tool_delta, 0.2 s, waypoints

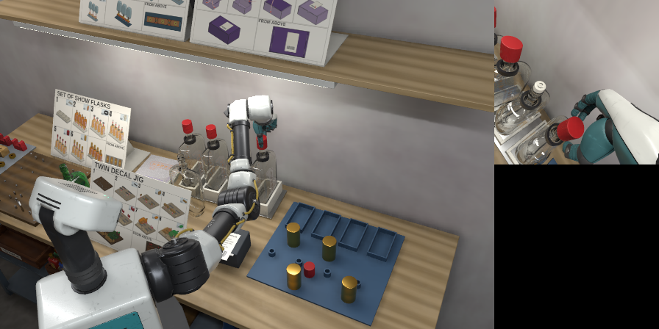R -31 1019 1330, 1 100 -1, 7 1 100, 43, tips 15 18 124, 24 76 125, 6 76 125, -10 41 66, -22 40 59. Base. Camera 1328, -5 65 76, 100 8 0

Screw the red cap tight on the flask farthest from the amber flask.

R500501499499501458501t500500500i500501500m500500500r500499500l501500501 B500500500
